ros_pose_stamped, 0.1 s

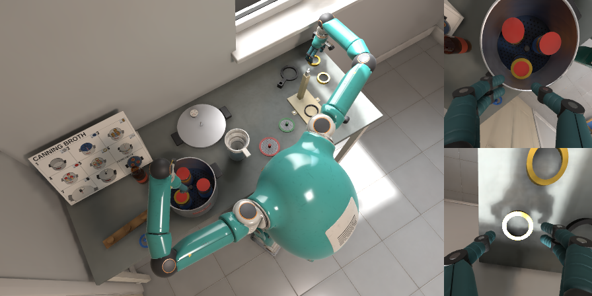R 381 -687 56, 0 -1 -100, 10 99 -1, 75, tips 0 -47 145, 12 46 147, -12 46 147. L 378 327 222, 1 0 -100, -90 -43 -1, 43, tips 0 31 145, 12 -30 146, -12 -30 146. Base. Camera -45 428 1424, 30 -27 -92, -75 -66 -5
right_pose: {position: {x: 0.3807, y: -0.6869, z: 0.0556}, orientation: {x: -0.050, y: -0.999, z: 0.005, w: 0.001}}
right_gripper: {position: 0.0752}
right_thumb: {thumb_x: 0.0000, thumb_y: -0.0466, thumb_z: 0.1453}
right_index: {index_x: 0.0115, index_y: 0.0456, index_z: 0.1465}
right_middle: {middle_x: -0.0115, middle_y: 0.0457, middle_z: 0.1466}
left_pose: {position: {x: 0.3784, y: 0.3271, z: 0.2215}, orientation: {x: -0.846, y: 0.532, z: -0.003, w: 0.001}}
left_gripper: {position: 0.0431}
left_thumb: {thumb_x: 0.0000, thumb_y: 0.0305, thumb_z: 0.1452}
left_index: {index_x: 0.0115, index_y: -0.0297, index_z: 0.1464}
left_middle: {middle_x: -0.0115, middle_y: -0.0297, middle_z: 0.1464}
base: {forward: 0.0000, left: 0.0000, turn_left: 0.000}

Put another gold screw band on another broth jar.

right_pose: {position: {x: 0.3799, y: -0.6865, z: 0.0293}, orientation: {x: -0.050, y: -0.999, z: 0.005, w: 0.001}}
right_thumb: {thumb_x: 0.0000, thumb_y: -0.0469, thumb_z: 0.1453}
right_index: {index_x: 0.0115, index_y: 0.0455, index_z: 0.1465}
left_pose: {position: {x: 0.3785, y: 0.3272, z: 0.2214}, orientation: {x: -0.847, y: 0.532, z: -0.003, w: 0.001}}
left_gripper: {position: 0.0437}
left_thumb: {thumb_x: 0.0000, thumb_y: 0.0306, thumb_z: 0.1451}
left_index: {index_x: 0.0115, index_y: -0.0298, index_z: 0.1463}
left_middle: {middle_x: -0.0115, middle_y: -0.0298, middle_z: 0.1463}
base: {forward: 0.0000, left: 0.0002, turn_left: 0.000}
